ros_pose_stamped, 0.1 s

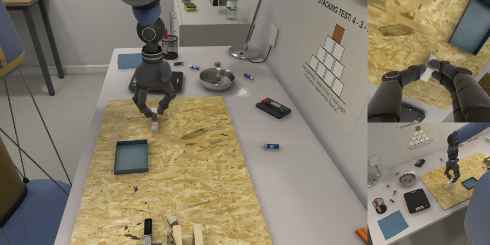R 635 104 85, -1 1 -100, -78 -63 1, 10, tips 0 -18 176, 15 11 176, -15 18 178. Base. Camera 888 -633 613, -17 78 -60, 98 21 0
pose: {position: {x: 0.6353, y: 0.1035, z: 0.0850}, orientation: {x: 0.902, y: -0.431, z: -0.007, w: 0.000}}
gripper: {position: 0.0101}
thumb: {thumb_x: 0.0000, thumb_y: -0.0180, thumb_z: 0.1761}
index: {index_x: 0.0152, index_y: 0.0113, index_z: 0.1765}
middle: {middle_x: -0.0152, middle_y: 0.0178, middle_z: 0.1783}
base: {forward: 0.0000, left: 0.0000, turn_left: 0.000}

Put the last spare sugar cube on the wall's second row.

pose: {position: {x: 0.6347, y: 0.1056, z: 0.0759}, orientation: {x: 0.903, y: -0.431, z: -0.005, w: 0.000}}
gripper: {position: 0.0000}
thumb: {thumb_x: 0.0000, thumb_y: -0.0150, thumb_z: 0.1751}
index: {index_x: 0.0152, index_y: 0.0112, index_z: 0.1765}
middle: {middle_x: -0.0152, middle_y: 0.0128, middle_z: 0.1763}
base: {forward: 0.0000, left: -0.0001, turn_left: 0.000}
